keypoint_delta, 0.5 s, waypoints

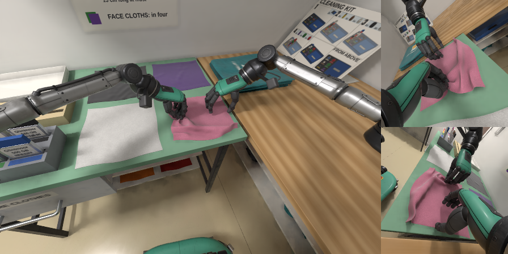R 126 393 420, -6 100 -5, -100 -6 -4, 56, tips 15 11 125, 21 82 126, 4 82 126, -13 84 122, -28 84 110. L -32 403 387, 11 99 0, -92 10 -38, 0, tips 17 -48 120, 21 -59 126, 4 -52 124, -12 -50 122, -28 -52 110. Base. Head -10 38. Camera 1217, 3 76 64, 100 -4 0

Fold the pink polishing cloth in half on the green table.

R494501500510499499501503499t500498500i500502500m500503500r500501500l501503499 L500500500t502481490i499519492m501504497r500499500l500500500 E499500
